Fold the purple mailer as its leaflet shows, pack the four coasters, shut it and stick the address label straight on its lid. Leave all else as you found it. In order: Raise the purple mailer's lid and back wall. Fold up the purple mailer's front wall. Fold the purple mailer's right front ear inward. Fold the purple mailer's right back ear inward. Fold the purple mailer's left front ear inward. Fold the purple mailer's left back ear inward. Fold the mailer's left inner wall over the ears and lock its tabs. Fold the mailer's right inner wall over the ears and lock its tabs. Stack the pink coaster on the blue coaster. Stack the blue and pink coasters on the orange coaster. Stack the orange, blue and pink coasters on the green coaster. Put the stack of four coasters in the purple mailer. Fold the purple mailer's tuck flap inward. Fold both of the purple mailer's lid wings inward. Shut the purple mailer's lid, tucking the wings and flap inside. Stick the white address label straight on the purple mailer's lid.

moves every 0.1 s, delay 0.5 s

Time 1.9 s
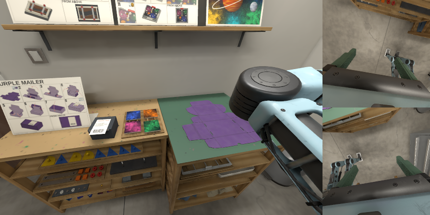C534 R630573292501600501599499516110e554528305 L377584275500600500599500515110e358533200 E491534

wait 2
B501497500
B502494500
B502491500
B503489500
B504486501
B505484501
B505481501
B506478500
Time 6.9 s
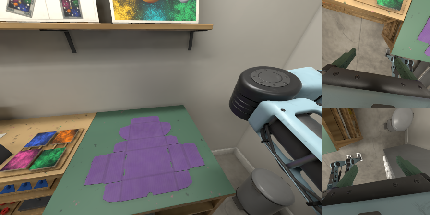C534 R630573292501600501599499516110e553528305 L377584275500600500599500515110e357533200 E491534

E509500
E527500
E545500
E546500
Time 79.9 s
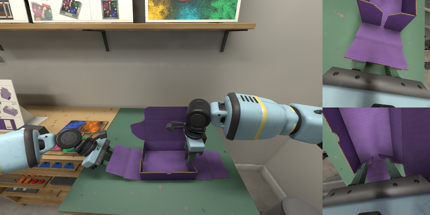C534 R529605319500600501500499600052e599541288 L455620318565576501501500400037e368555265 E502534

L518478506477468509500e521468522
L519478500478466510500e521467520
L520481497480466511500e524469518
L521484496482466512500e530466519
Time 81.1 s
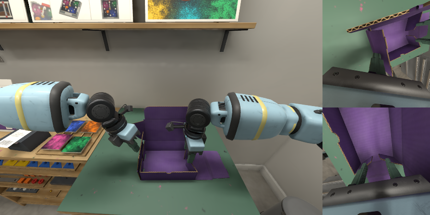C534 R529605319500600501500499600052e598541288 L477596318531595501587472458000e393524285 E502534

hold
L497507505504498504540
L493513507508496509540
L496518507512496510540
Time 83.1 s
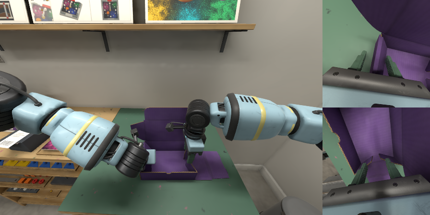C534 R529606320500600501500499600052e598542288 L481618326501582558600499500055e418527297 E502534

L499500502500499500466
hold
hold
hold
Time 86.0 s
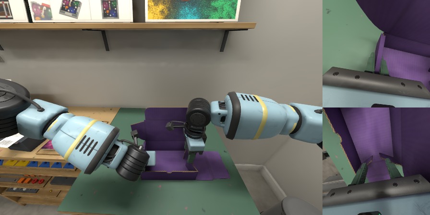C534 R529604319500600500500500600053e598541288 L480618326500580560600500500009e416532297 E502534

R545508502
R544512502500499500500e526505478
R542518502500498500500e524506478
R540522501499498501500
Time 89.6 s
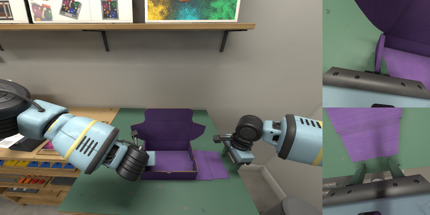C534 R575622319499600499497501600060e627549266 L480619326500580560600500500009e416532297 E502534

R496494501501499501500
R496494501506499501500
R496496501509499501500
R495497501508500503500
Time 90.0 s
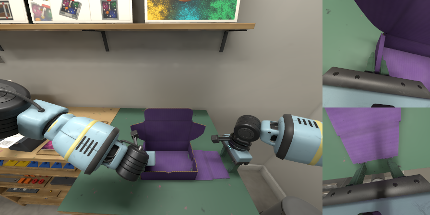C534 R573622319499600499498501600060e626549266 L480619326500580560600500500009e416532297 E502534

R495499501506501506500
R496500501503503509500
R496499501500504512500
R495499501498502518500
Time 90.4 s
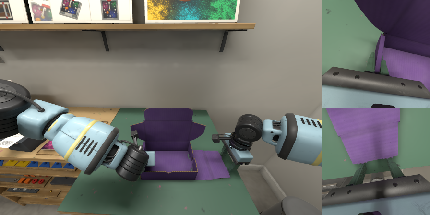C534 R573620319500600503498497600060e627549265 L480619326500580560600500500009e416532297 E502534

R494498501498499524500
R492498502497497526500
R490497502497497526500e507508487
R486498502497498524500e503508494
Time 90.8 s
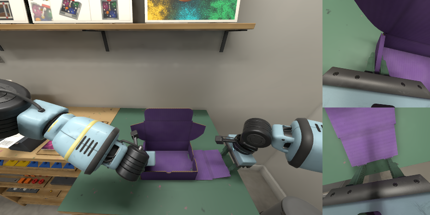C534 R573619319493599512502488599060e631549260 L480619326500580560600501500009e416532297 E502534

R482500501497498520500
R479502501497498514500
R479504501497498508500
R479505501
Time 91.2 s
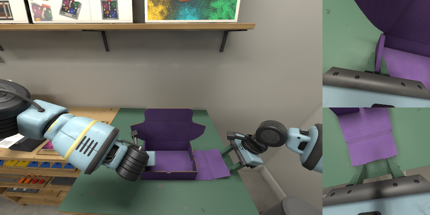C534 R571618319464593509504492600060e635553253 L480619326500580560600501500009e416532297 E502534

R485502502499500501500
R489493502
R489485502
R487478502500500498500
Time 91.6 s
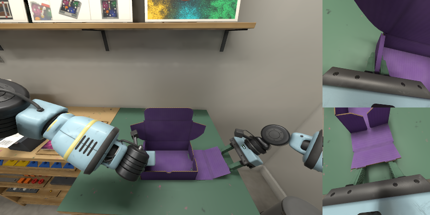C534 R565617319438579503503498600060e635556252 L480618326499580560600501500009e416532297 E502534

R486477501500500496500
R492485501
hold
hold
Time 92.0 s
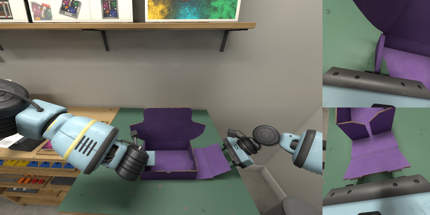C534 R558617319436577501501500600060e633557255 L480618326500580560600500500009e416532297 E502534

hold
hold
hold
R490492506489513496460e492487513
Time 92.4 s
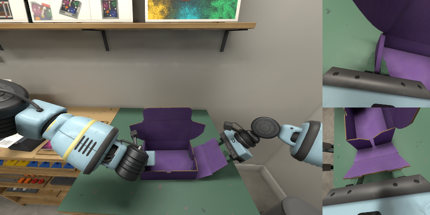C534 R553608319439579501501499600060e633554257 L480618326500580560600500500009e416532297 E502534

R480483510479527493460e485477523 L500510502
R476477507477533491460e484471522
R479479500478534489461e484472519
R480481497481534487500e482472519
R479485496482535486500e477471521
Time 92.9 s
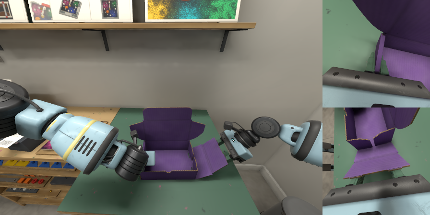C534 R553608319439579501501499600060e633554257 L480618326500580560600500500009e416532297 E502534

R478488497484536486500e473470521
R476493498486537486500e466469523
R477502499488537486500
R480507503490536486500
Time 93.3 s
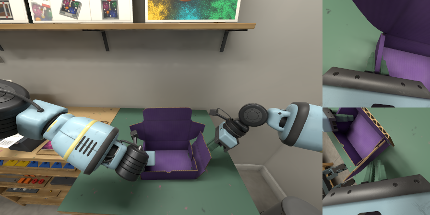C534 R545600321450587501545526585010e626543266 L480619326500580560600500500009e416532297 E502534

R486507505494526490500
R493504503498512496500
hold
R500501502
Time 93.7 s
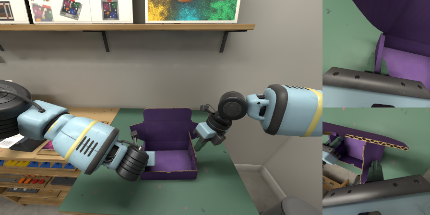C534 R534595319473596501590525536000e614531276 L480619326500580560600500500009e416532297 E502534

hold
R501503503500500499540
R506508507503502495540
R509513510508504492540
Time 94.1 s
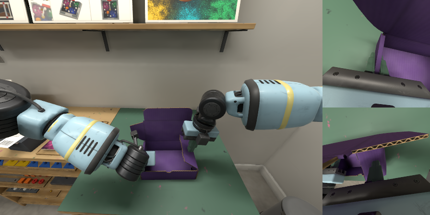C534 R529597319485599501599515505000e603525282 L480619326500580560600500500009e416532297 E502534

R504516510513504491539
R499518509517503492500e485490504
R499518509519501495500
R501518509520500498500
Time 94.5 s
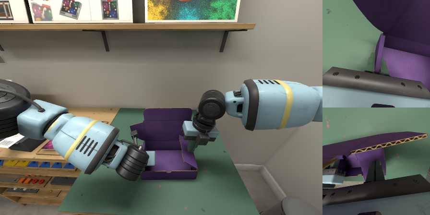C534 R530597320487599501599513504009e602525282 L480619326500580560600500500009e416532297 E502534

R502518509520500500500
R502518508519500500500
R502517508516500500500
R503517507513500500500e499514505
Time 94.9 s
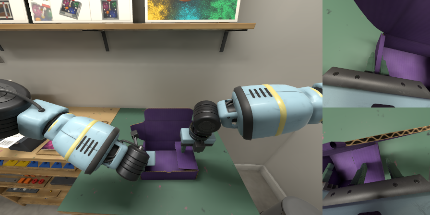C534 R531603323500597523600500500055e598522284 L480619326499580560600501500009e416532297 E502534

R503515505507500500500e498511504
R502511504502500500500e500507502
R502507503
R501503502
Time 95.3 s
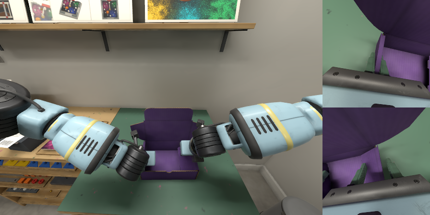C534 R532610326500587550600499501055e597524285 L480619326499580560600501500009e416532297 E502534

hold
hold
R501501501500500500460
R500501501500500500460
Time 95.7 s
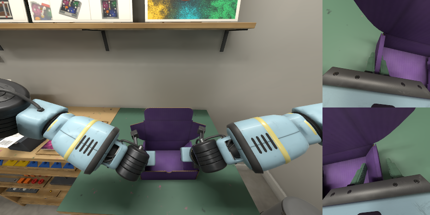C534 R533614327500582557600500501055e597528286 L480618326499580560600501500009e416531297 E502534

R500501502500500500460
R501501502500500500469
R502501502
R500502501500500498500
hold
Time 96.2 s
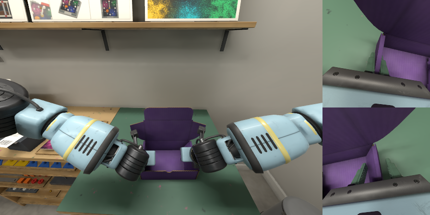C534 R533614327500582557600500501046e597528286 L480618326499580560600500500009e416531297 E502534

R496503501
hold
R497503501
R497504501
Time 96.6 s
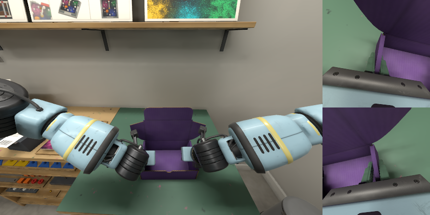C534 R533614328499582557600501500012e598528286 L480618326499580560600501501009e416531297 E502534

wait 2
R497507501500499501507
R497509501e502512502
R497511502501499501500e505516502
R497513502502499501507e503517503
R497514502e502516502
R497513502501499501500
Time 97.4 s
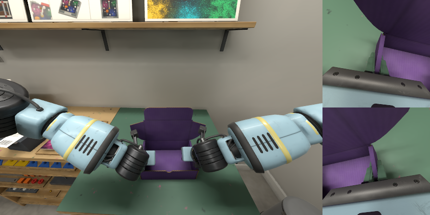C534 R534614328501582557600499500009e597528286 L480618326499580560600501501009e416531297 E502534

hold
hold
R500501502500500500500 L500501502500500500500
hold
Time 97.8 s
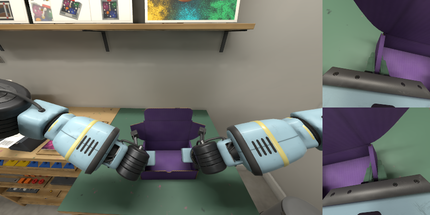C534 R534616328501581559600499500010e598532287 L480618326499580560600501501009e416532297 E502534

hold
hold
hold
R500500500 L500500500
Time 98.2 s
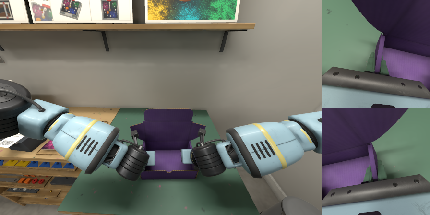C534 R534617329501580560600499500010e599534287 L480619327499580560600501501009e416532298 E502534

hold
hold
hold
R500500500500500500531 L500500500500500500531
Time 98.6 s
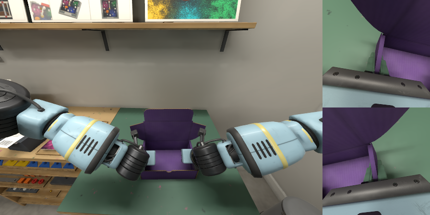C534 R534617328501580560600499500009e599534286 L480618326499580560600501501009e416532297 E502534

hold
hold
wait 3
R500500499 L500500499500500500500
R499493495497500501500 L500494496497500499500
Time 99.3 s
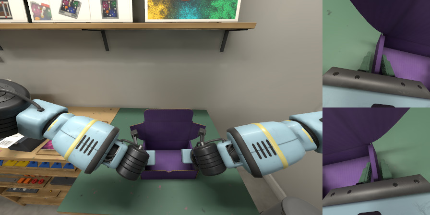C534 R534617328501580560600499500034e599534286 L480618326499580560600501501036e416532297 E502534

R498484490492500501500 L500486491492499499500
R499470486487500500500 L499472486487499500500
R502461483484500499500 L498461483484500500500
R508458482482499500500e512468482 L493458481482500499500e480471483
R515463482481500500500 L485462482482500499500e475476481
R527474485483501500500 L470471491489500500500e465488479
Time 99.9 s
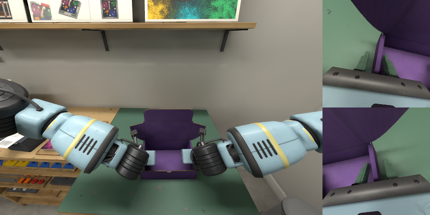C534 R534616327500581558600500500040e600533285 L480617325499581558600500501040e415531296 E502534

R537486488485502500500 L456481500496499500500e457496475
R543492489487502500500 L449485503499498500500e454500471
R544492489487502500500 L449485504
R544493490488502500500 L449487504499498500500e455516469
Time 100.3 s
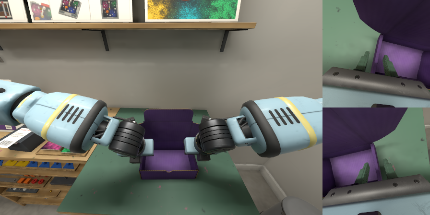C534 R535601320500592539600500501040e603521280 L478603319499592539600500502040e408520291 E502534

R541496491490502499500 L448489505e460521469
R525499494 L447494505500498501500e464518467
R509500498 L448498505e469520468
R501500500 L448504505500498501500e471526469
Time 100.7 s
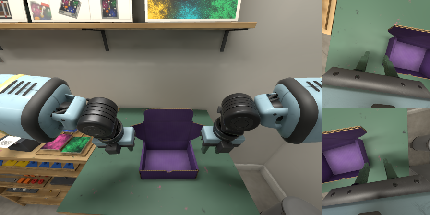C534 R549593314500598517600500498040e615519270 L462593317500595530600499503040e391517280 E502534

L447507505e475524468
L447508504500498500500
L448507504500498500500
L448508504500498501500
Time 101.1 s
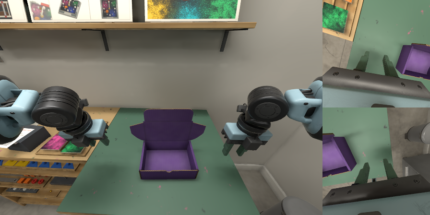C534 R565590310500600504600500496040e624521262 L439588319499596529600499505040e373524266 E502534

L448508505500498501500
L448508505500498500500
L447507505500498500500
L448507505500498501500
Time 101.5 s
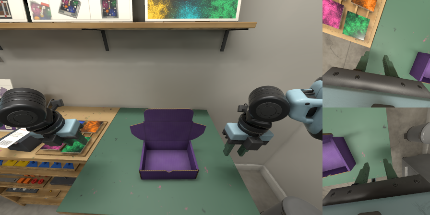C534 R565590310501600504600500496040e624521261 L417590320499596529600499508040e362534251 E502534

L448505505500498501500
L447503504
L447502504500499500500
L447501504
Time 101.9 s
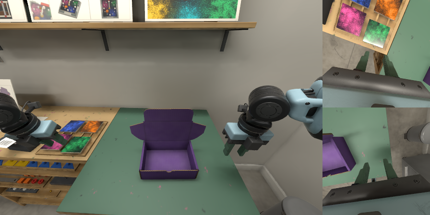C534 R565590310501600504600499496040e624521261 L394593322498596528599499510040e356541240 E502534

L451500504500499501500
L470500503
L490500501
hold
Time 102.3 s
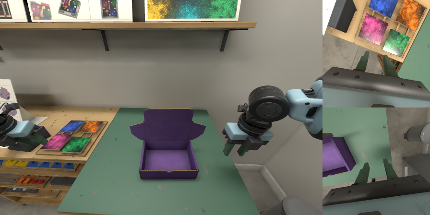C534 R565590310501600504600499496040e624521262 L374596324497596528599500512040e355545234 E502534

hold
hold
hold
hold
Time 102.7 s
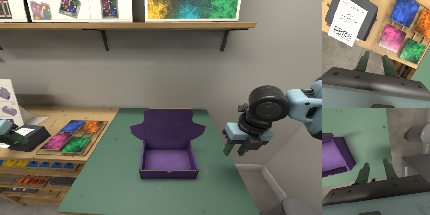C534 R565590310501600504600499496040e624521262 L353596325497596527599500513040e354545233 E502534

R500499499
hold
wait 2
B499502495
B495508481
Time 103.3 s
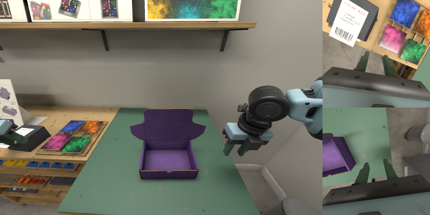C534 R565590310501600504600499496040e624521262 L352596325496596527599500513040e354545233 E502534

B491517463
B488523450
R498499499 B487524447
B488521454
B492514470
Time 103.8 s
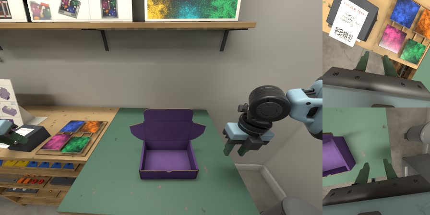C534 R565590310501600504600499496040e624521261 L352596325496596527599500513040e354545233 E502534

L501500501
hold
hold
hold
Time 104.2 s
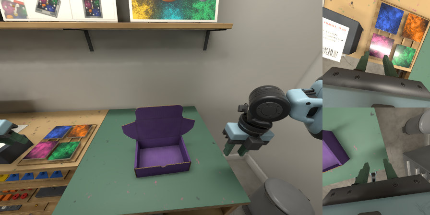C534 R565590310501600504600499496040e624521258 L352596326496596527599500513040e354545236 E502534

hold
hold
hold
hold
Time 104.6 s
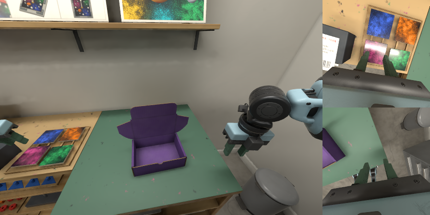C534 R565590310501600504600499496040e625521262 L352596326496596527599500513040e355545234 E502534

E511500
E536500
E570500
E602500
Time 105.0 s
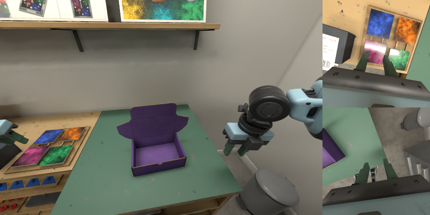C534 R565590310501600504600499496040e624521261 L352596326496596527599500513040e355545233 E502534

E625500
E632500
E623500
E599500
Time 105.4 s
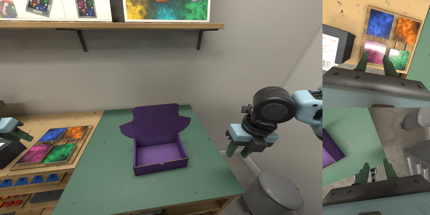C534 R569590307501600504600499491040e626521256 L357596332498596527600500509040e355545240 E505534

E564500
hold
hold
hold
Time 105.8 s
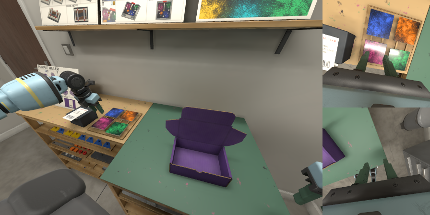C534 R597590266503600503584499446040e624521194 L421596387510596525592500462040e377545306 E532534

hold
hold
hold
L498512500500500500540
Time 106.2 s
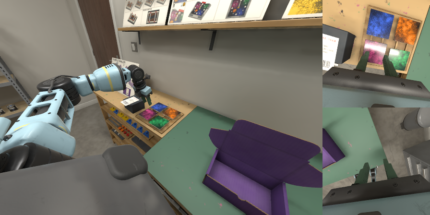C534 R605590231503600502561499421040e605521154 L479596404519596520574500433040e410545343 E552534

L496523501500500500540
L496529501500499500540
L498526501500499500540
L499516500500500500536
L500505500
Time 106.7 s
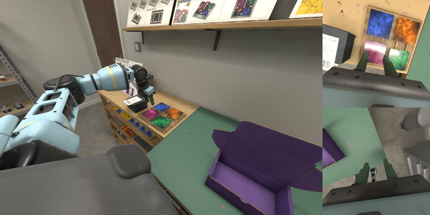C534 R605590230504600502560499420040e604521153 L482596404519596520573500432040e412545344 E553534

hold
hold
L500510500
L500519501
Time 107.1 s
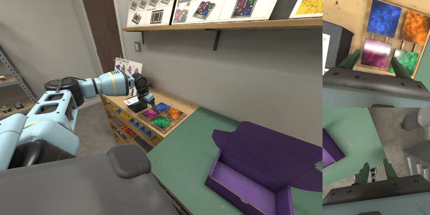C534 R605590230504600502560499420040e604521153 L481607404519596520574500432089e411547344 E553534

L500521501
L500519500
L500515499
L500511500
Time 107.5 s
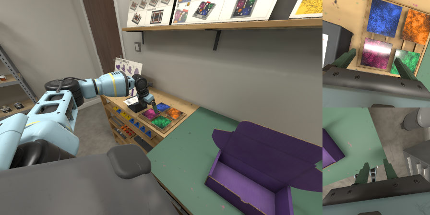C534 R605590230504600502560499420040e604521153 L481608405519596520573500432110e411547344 E553534

L500506500
hold
L499501500
hold
